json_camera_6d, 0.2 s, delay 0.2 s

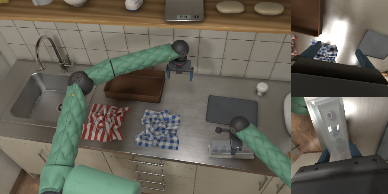R 439 254 1391, 10 61 79, 8 -79 60, 53. L 186 -106 1499, 9 61 79, 98 10 -19, 110. Base. Camera 1351, -10 -61 -79
{"right": {"position": [0.439, 0.254, 1.391], "rotation": [-0.992, -0.001, 0.123, 0.076, -0.795, 0.602], "gripper": 0.053}, "left": {"position": [0.186, -0.106, 1.499], "rotation": [0.196, -0.785, 0.587, 0.976, 0.099, -0.193], "gripper": 0.110}, "base": [0.000, 0.000, 0.000]}

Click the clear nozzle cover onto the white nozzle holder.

{"right": {"position": [0.440, 0.262, 1.401], "rotation": [-0.993, -0.004, 0.122, 0.077, -0.796, 0.600], "gripper": 0.040}, "left": {"position": [0.185, -0.105, 1.497], "rotation": [0.196, -0.786, 0.587, 0.976, 0.098, -0.194], "gripper": 0.110}, "base": [0.000, 0.000, 0.000]}
